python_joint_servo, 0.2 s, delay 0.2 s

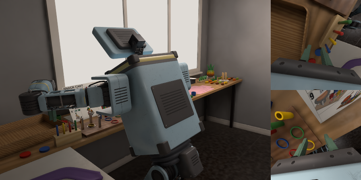R joints 102 49 -87 105 -99 86 -101, 488 -242 84, 0 1 -100, -38 -93 -1, 56. L joints 109 57 -82 96 88 -93 -45, 520 346 154, 0 -1 -100, -99 -11 0, 33. Torso joints 429. Base. Camera -692 778 584, 71 -67 -22, -69 -72 -4
right.servo_j([1.788, 0.853, -1.515, 1.837, -1.723, 1.503, -1.769])
right.gripper.move(0.056)
left.servo_j([1.896, 1.002, -1.438, 1.679, 1.535, -1.617, -0.789])
left.gripper.move(0.033)
torso.move(0.429)
base.move(0.000, 0.000, 0.000)

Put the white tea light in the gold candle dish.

right.servo_j([1.774, 1.083, -1.523, 1.826, -1.699, 1.456, -1.898])
left.servo_j([1.892, 1.001, -1.441, 1.677, 1.533, -1.614, -0.789])
torso.move(0.430)
